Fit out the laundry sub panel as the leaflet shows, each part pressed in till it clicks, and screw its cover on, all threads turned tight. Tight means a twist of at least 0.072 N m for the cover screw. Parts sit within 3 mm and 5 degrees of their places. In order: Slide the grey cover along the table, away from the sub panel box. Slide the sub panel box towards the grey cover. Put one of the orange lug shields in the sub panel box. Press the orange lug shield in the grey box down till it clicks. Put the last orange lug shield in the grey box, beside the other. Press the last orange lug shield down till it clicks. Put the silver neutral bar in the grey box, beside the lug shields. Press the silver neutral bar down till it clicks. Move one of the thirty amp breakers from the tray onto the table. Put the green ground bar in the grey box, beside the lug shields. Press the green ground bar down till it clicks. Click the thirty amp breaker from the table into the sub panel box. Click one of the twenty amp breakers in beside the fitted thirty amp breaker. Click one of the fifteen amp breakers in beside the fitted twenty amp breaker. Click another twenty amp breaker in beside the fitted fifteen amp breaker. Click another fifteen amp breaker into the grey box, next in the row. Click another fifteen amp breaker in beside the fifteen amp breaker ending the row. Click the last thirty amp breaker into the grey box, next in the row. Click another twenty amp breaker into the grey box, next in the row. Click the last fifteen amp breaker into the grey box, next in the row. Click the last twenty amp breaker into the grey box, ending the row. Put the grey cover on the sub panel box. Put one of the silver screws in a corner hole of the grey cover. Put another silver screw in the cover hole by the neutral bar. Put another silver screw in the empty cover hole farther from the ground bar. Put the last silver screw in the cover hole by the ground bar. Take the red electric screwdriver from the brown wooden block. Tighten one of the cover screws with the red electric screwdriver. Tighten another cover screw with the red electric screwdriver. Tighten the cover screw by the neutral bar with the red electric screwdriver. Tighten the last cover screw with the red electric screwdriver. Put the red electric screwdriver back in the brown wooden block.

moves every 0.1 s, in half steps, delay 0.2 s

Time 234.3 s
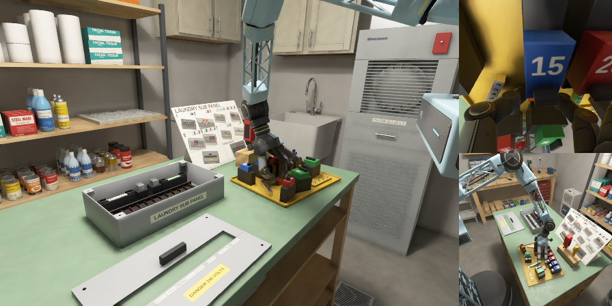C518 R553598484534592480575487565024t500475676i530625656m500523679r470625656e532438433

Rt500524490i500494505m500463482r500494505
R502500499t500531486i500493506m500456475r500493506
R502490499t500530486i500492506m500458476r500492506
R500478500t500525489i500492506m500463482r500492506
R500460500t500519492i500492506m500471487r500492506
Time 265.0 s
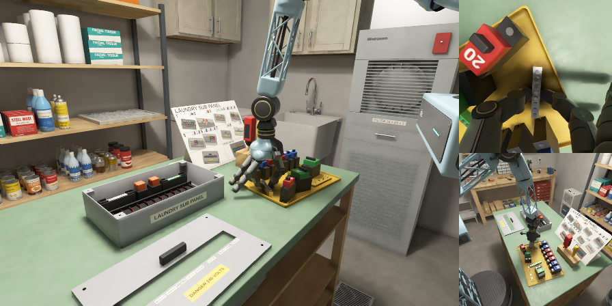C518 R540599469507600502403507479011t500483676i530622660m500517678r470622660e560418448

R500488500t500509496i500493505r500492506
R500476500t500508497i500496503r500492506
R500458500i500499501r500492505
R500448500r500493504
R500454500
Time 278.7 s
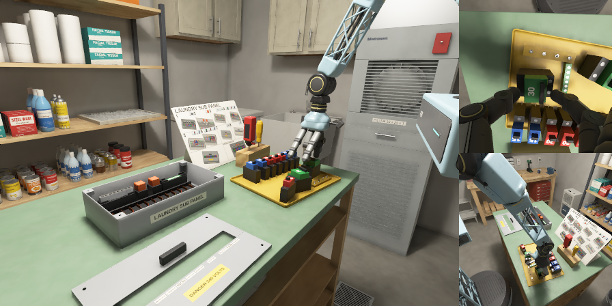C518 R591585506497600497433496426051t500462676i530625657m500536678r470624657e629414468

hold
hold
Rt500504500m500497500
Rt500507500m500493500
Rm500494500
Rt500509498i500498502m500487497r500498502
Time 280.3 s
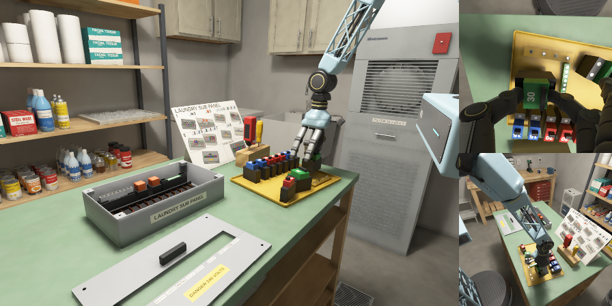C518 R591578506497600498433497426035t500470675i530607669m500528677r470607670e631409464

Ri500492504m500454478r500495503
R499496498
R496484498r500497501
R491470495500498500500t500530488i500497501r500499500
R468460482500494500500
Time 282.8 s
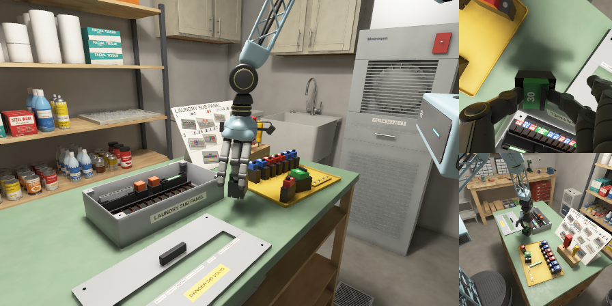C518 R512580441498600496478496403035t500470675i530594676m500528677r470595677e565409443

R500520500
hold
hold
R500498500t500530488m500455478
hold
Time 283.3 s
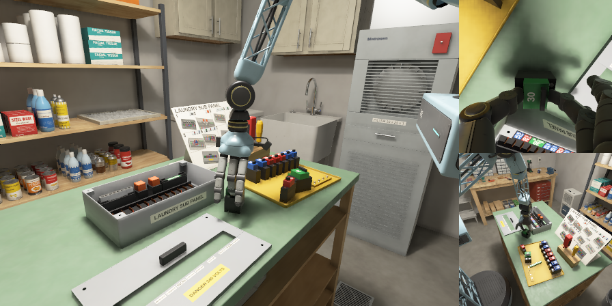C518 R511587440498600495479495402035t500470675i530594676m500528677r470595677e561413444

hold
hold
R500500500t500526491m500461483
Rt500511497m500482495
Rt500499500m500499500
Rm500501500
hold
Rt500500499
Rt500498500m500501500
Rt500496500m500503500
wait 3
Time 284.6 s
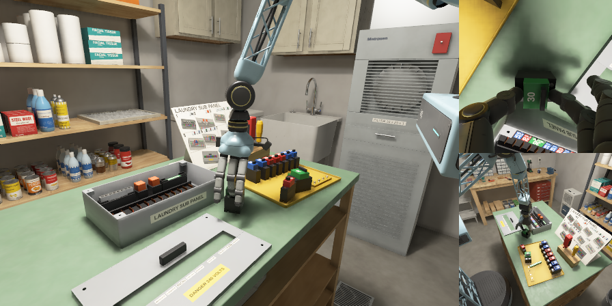C518 R511587440497600495479495402044t500465675i530594676m500533678r470595677e561413444

R501488502i500509496r500508496
R503472500i500517491m500501500r500517491
R508450507502510499500t500499501i500517491r500519489
R516436510500524497500i500523484m500499500r500523483
R526442523499544496500t500503501m500496500
R538464531497560493500t500507500m500492500
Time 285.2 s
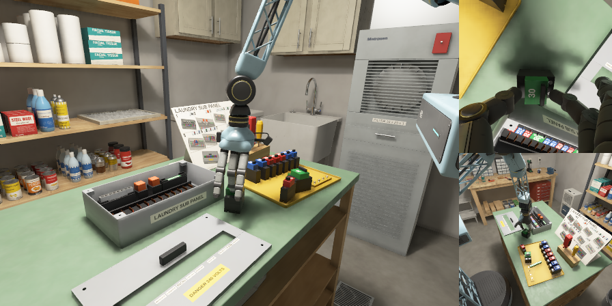C518 R512580440498600496474496403047t500464675i530610668m500534678r470611668e566406441

R542486536495568491500t500510500m500490500
R542496536497570493500t500511500m500490500r500501499
R542500536498568491500t500507498i500499501m500491497r500498502
R545500536498568491500t500500501i500501499m500500501r500500501
R542500536498568491500t500501501m500499501
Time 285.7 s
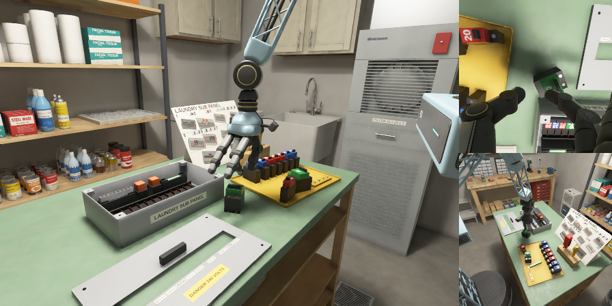C518 R522574448500600494428496431027t500473676i530624657m500523678r470624657e572401440

R542500536500568490500t500503499i500500499m500496499
R542500536501568489500t500517494i500498502m500475490r500495504
R542500536502568490500t500502500i500502498m500499500r500500499
R543500537502568490500t500506499i500502498m500494499r500499501
R545500536501568489500t500494503i500504496m500513505r500503497
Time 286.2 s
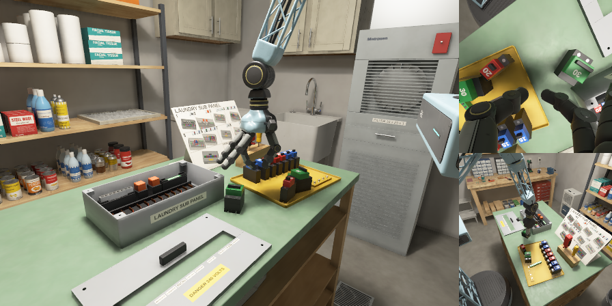C518 R532574457504600492401503485005t500481673i530621661m500510673r470622659e573400440

R543500534501568489500i500504496
R543500534502568490500r500501499
R543500534504568489500m500503501
R543500534503568487500
R541500534504568486500
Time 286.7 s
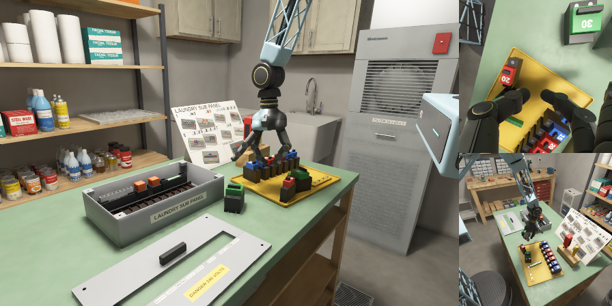C518 R544574466507599490411511544019t500478676i530621660m500520678r470624657e573400439

R542500536506568488500
R542500536506568488500
R545500536506568488500
R543500537507568487500
R542500536507568487500
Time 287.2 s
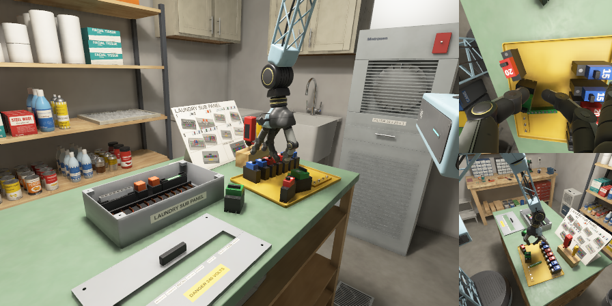C518 R555574475511599487454516587019t500478676i530621660m500521678r470625657e569402439

R542500536507566487500
R543500537507566487500
R543500534509566485500
R542500536509566485500
R541506534509564485500
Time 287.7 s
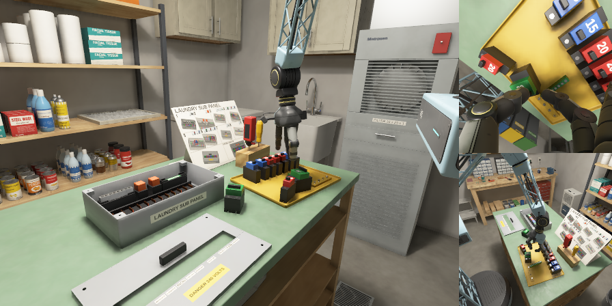C518 R566574484514598485513513598019t500478676i530621660m500521678r470625657e565405439

R541514534509562485500
R533530528508550488500
R525544518505536491500
R513544510503520495500
R507532505
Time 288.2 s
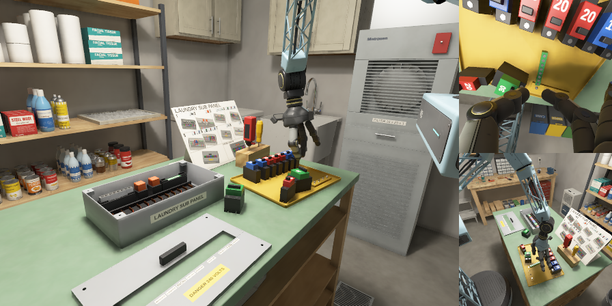C518 R575578492517597484561502579019t500478676i530621660m500521678r470625657e559414442

R500516500
hold
hold
hold
R500510497
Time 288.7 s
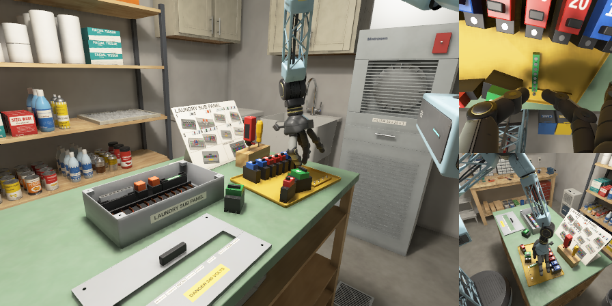C518 R576584493518597484566500575019t500478676i530621660m500521678r470625657e557417444

R499524498
R499542498
R497552500
R497554500
R497548500
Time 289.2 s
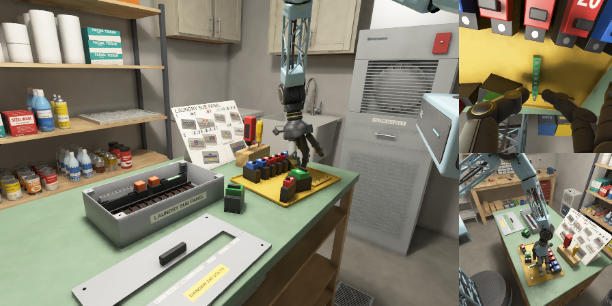C518 R576591493518597484566500575019t500478676i530621660m500521678r470625657e556423448

R499532498
R500518500
hold
hold
hold
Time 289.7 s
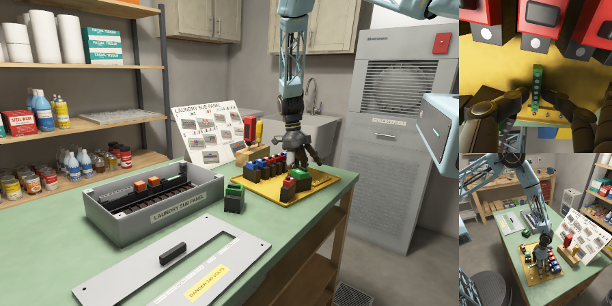C518 R576598493518597484566500575019t500478676i530621660m500521678r470625657e555429451

Rt500502500i500504497m500499500
Rt500505500m500496500
hold
Rt500505500m500496500
Rt500505500m500495500
Rt500501500m500499500
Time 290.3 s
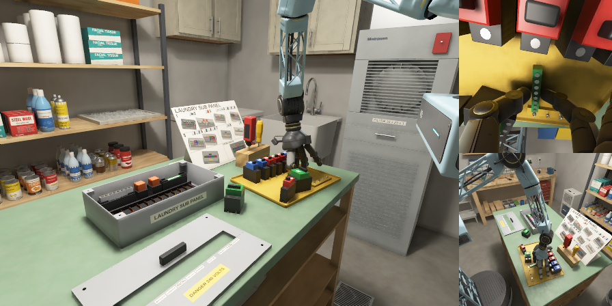C518 R576598493518597484566500575013t500481676i530624657m500518678r470625657e555428451

Rt500503499i500498501m500495498r500498502
Rt500506497i500493505m500489495r500494505
R500498500t500509496i500493506m500485494r500493506
R500488500i500492506m500486494r500492506
R500476500t500509497i500492506r500492506
R500460500i500492506m500486495r500492506
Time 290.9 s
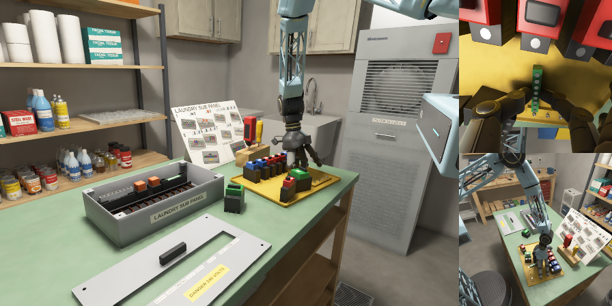C518 R576598493518597484566500575009t500483676i530618663m500516677r470618662e555428450

R500450500i500492505r500492505
R500454500i500492505r500492505
R500468500t500509496i500492505r500492505
R500484500i500492505r500492505
R500494500i500492504r500492505
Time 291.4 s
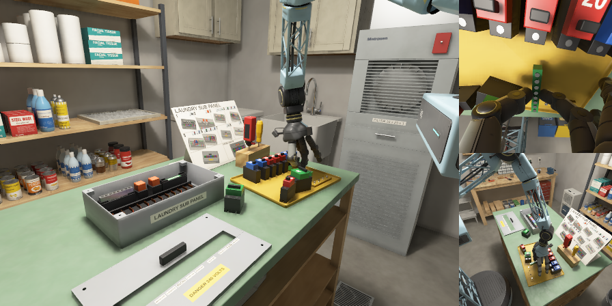C518 R576588492518597484566500575009t500483676i530606670m500516678r470606670e556420446

Ri500492504r500492504
hold
hold
Ri500498501r500497501
hold
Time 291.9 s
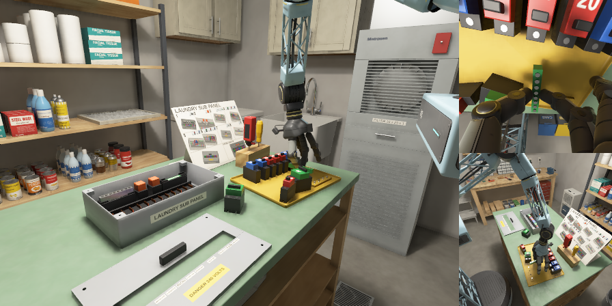C518 R576587492518597484566500575008t500484676i530596676m500516678r470596675e556420446

hold
R501500502
hold
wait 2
R499482498
R496464498
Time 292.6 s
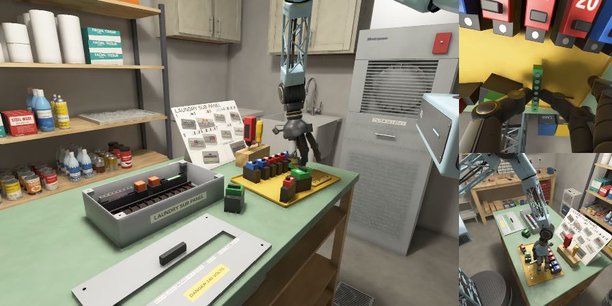C518 R576587493518597484566500575008t500484676i530595676m500516678r470594676e557420446

R481442495503506500500
R460434492503516500500
R421442485505528503500
R393460479507540505500
R376482474507546505500
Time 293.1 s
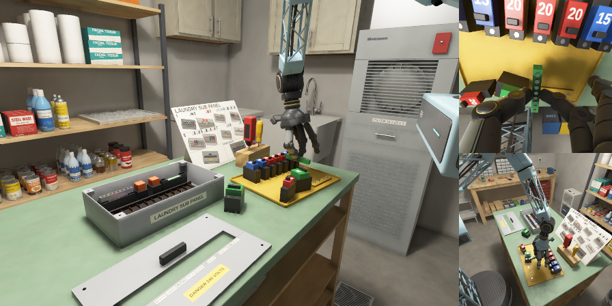C518 R568574491515598485573499568008t500484676i530595676m500516678r470594676e555411437

R370494474505548506500
R369500475503548507500
R370500474503548507500
R370500474502548506500
R370500474502550506500
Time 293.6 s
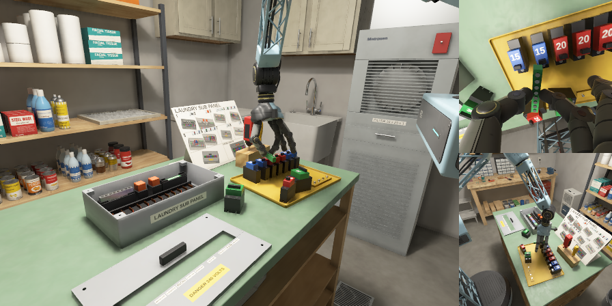C518 R535572485504599485595501532008t500484675i530595676m500516678r470594676e544412425

R370498477501550507500
R372500475499548508500
R372500475499548508500
R370500474499548508500
R372500473496550508500
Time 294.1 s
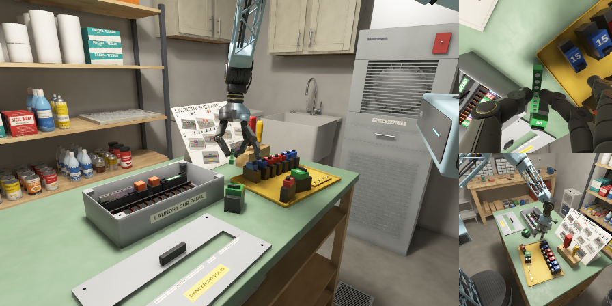C518 R502572479493599486599505489008t500484675i530595676m500516678r470594676e533418415

R370500474495550509500
R373502477495548509500
R376502477495546509500
R393508479493540508500
R415512484495532507500
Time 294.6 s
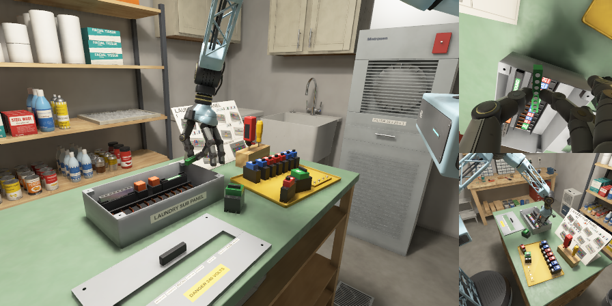C518 R469572472482597487585509449008t500484675i530595676m500516678r470594676e524427406

R448520490497520505500
R475520497498510504500
R494514499500504503500
R500504503
hold
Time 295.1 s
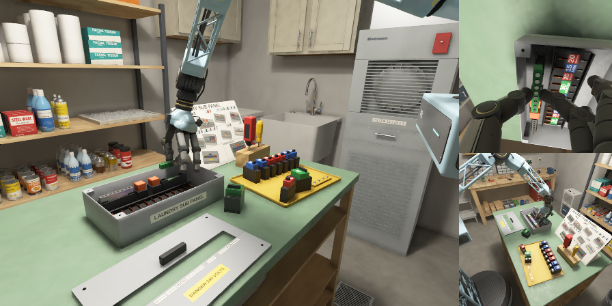C518 R456577469477596488575510435008t500484675i530595676m500516678r470594676e520433405

hold
hold
R503514497
R504530492500498500500
R503538495
R500534497
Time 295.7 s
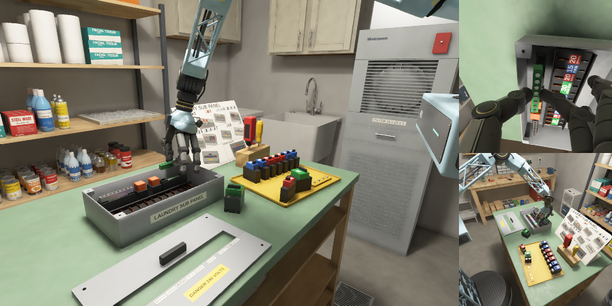C518 R456579469476596488575510435008t500484675i530595676m500516678r470594676e519434405

R503526500
R500520500
R500514500
R500510500
R503506503
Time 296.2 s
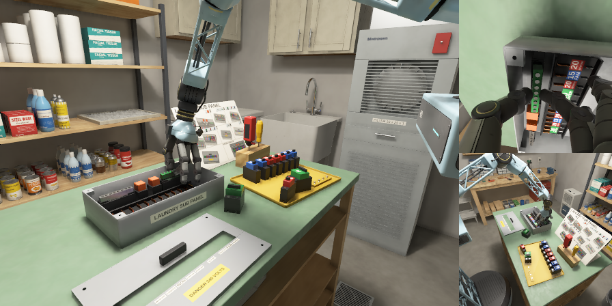C518 R456585469476596488576510435008t500484675i530595676m500516678r470594676e518439407

R504502505
R504502502
R503502500
hold
hold
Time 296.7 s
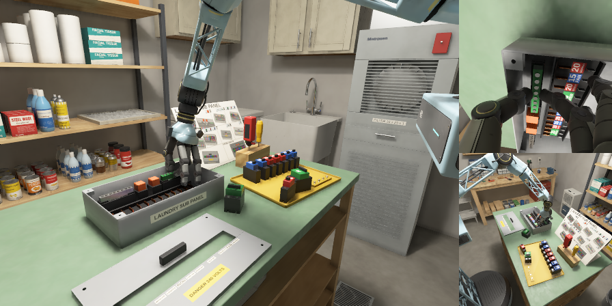C518 R457586469476596488576510435008t500483676i530595676m500515678r470594676e518439408

Rt500505498m500493497
R500502500t500501500m500500501
Rt500499500m500501500
Rm500501500
Rt500499499m500501499
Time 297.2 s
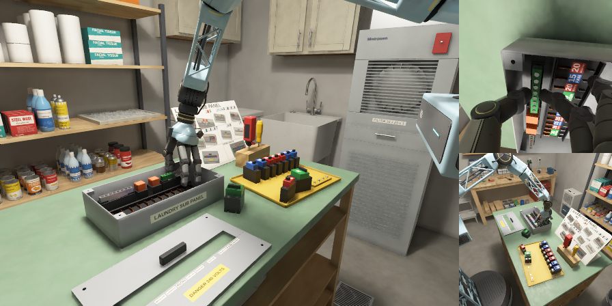C518 R457587469476596488576510435010t500482676i530595676m500516678r470594676e518439408

Rm500501500
Rt500497500m500504500
Rt500496500m500503500
hold
Rt500496500
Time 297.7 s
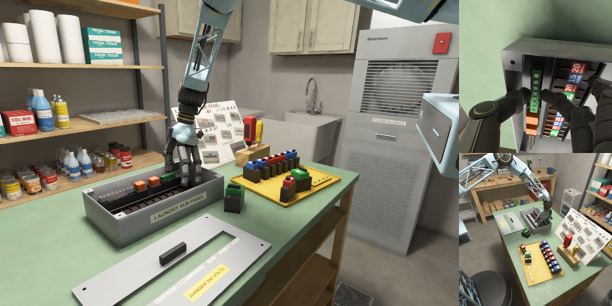C518 R457587469476596488576511435015t500480675i530595676m500519678r470594676e518439408

R500500500t500496500
Rt500496501
R500500497t500496501
R500498497t500496501
R500494497
R500488500
R500482500t500500501i500505497r500506497
